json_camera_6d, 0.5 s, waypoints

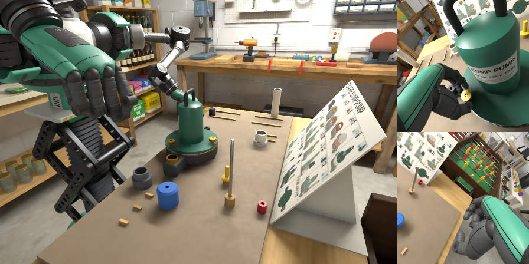R -140 -14 337, 3 90 44, 94 13 -32, 14, tips 18 26 107, 17 68 108, 7 43 74, -10 41 66, -22 39 60. L -30 -31 855, 9 96 28, -99 6 12, 26, tips 15 -26 125, 24 -67 125, 6 -67 125, -9 -39 64, -21 -39 58. Base. Camera 1254, -3 -90 -43
{"right": {"position": [-0.140, -0.014, 0.337], "rotation": [0.345, -0.421, 0.839, 0.938, 0.129, -0.321], "gripper": 0.014, "thumb": [0.018, 0.026, 0.107], "index": [0.017, 0.068, 0.108], "middle": [0.007, 0.043, 0.074], "ring": [-0.010, 0.041, 0.066], "little": [-0.022, 0.039, 0.060]}, "left": {"position": [-0.030, -0.031, 0.855], "rotation": [-0.102, 0.288, -0.952, -0.990, 0.061, 0.124], "gripper": 0.026, "thumb": [0.015, -0.026, 0.125], "index": [0.024, -0.067, 0.125], "middle": [0.006, -0.067, 0.125], "ring": [-0.009, -0.039, 0.064], "little": [-0.021, -0.039, 0.058]}, "base": [0.000, 0.000, 0.000]}

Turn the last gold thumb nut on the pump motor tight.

{"right": {"position": [-0.140, -0.014, 0.336], "rotation": [0.345, -0.423, 0.838, 0.938, 0.129, -0.321], "gripper": 0.014, "thumb": [0.018, 0.026, 0.107], "index": [0.018, 0.067, 0.108], "middle": [0.007, 0.043, 0.074], "ring": [-0.010, 0.040, 0.066], "little": [-0.022, 0.039, 0.060]}, "left": {"position": [-0.030, -0.031, 0.854], "rotation": [0.545, 0.210, -0.812, -0.818, 0.346, -0.459], "gripper": 0.018, "thumb": [0.015, -0.027, 0.125], "index": [0.024, -0.059, 0.125], "middle": [0.006, -0.058, 0.125], "ring": [-0.010, -0.041, 0.066], "little": [-0.021, -0.039, 0.060]}, "base": [0.000, 0.000, 0.000]}
